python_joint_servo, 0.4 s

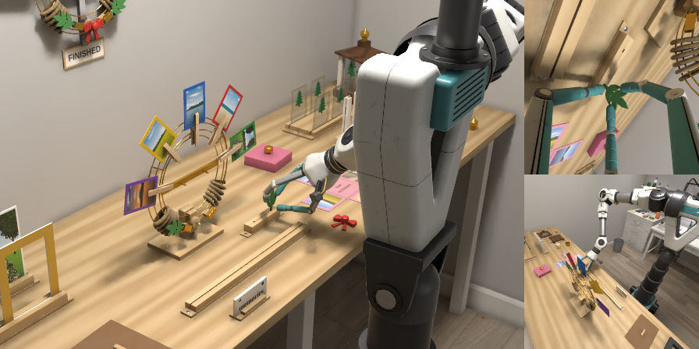R joints 59 81 -119 111 -29 -36 121, 492 -415 56, 72 -3 -69, 69 -3 72, 29, tips 0 -19 198, 19 10 199, -20 10 199. Torso joints 436. Base. Camera -356 941 938, 49 -75 -46, -83 -56 2
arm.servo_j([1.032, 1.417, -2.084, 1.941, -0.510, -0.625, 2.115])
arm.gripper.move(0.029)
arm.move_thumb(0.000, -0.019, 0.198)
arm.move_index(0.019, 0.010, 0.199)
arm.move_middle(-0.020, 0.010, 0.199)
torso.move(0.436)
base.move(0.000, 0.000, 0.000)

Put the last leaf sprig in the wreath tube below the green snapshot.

arm.servo_j([1.044, 1.435, -2.081, 1.967, -0.485, -0.625, 2.083])
arm.gripper.move(0.028)
arm.move_thumb(0.000, -0.020, 0.199)
arm.move_index(0.018, 0.011, 0.199)
arm.move_middle(-0.018, 0.011, 0.199)
